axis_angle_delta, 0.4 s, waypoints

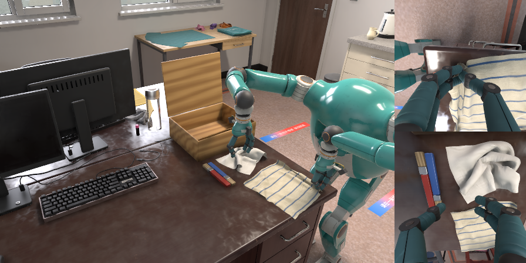R 534 -160 108, -1 0 -100, -100 -1 1, 54, tips 0 -36 146, 12 35 147, -12 35 147. L 341 103 22, 1 -1 -100, 100 1 1, 0, tips 0 5 145, 12 -4 146, -12 -3 146. Base. Camera 1256 599 810, -48 -72 -51, -83 55 1

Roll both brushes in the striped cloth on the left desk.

right position: 5.3 -2.0 -2.2; rotation: -0.22 -0.97 -0.08 0.3; gripper: 6.0; thumb: 0.0 -0.2 0.0; index: 0.0 0.3 0.0; middle: 0.0 0.3 0.0
left thumb: 0.0 -2.8 -1.8; index: 0.0 2.2 -1.2; middle: 0.0 2.1 -1.2
